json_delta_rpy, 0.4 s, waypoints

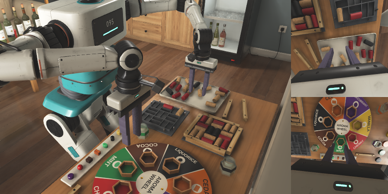R 400 -300 167, 0 0 -100, -17 -99 0, 40. L 465 194 66, 0 0 -100, -99 11 0, 52. Base. Camera 688 -773 668, -38 75 -55, 89 45 -1

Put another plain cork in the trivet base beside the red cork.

{"right": {"position": {"x": 0.3, "y": 0.0, "z": -0.4}}, "left": {"position": {"x": 88.9, "y": 104.8, "z": -12.2}, "rotation": {"roll": -0.1, "pitch": -0.4, "yaw": -1.0}}, "base": {"forward": 0.0, "left": -0.1, "turn_left": 0.0}}
